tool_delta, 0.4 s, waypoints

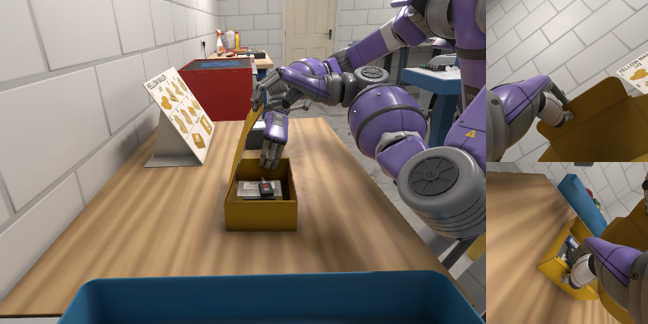R 63 353 803, -26 96 1, -6 0 -100, 3, tips 15 39 124, 21 57 125, 4 57 124, -12 58 121. L 27 161 670, -80 60 5, 60 80 -3, 0, tips 15 -39 123, 21 -51 124, 2 -52 124, -14 -52 122. Base. Camera 1210, -2 39 92, 100 4 0

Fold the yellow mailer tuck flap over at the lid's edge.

R502499508501501500497t507541475i498474486m500489494r501493498 L501518529522500500500t507460476i497522487m503511493r502509496
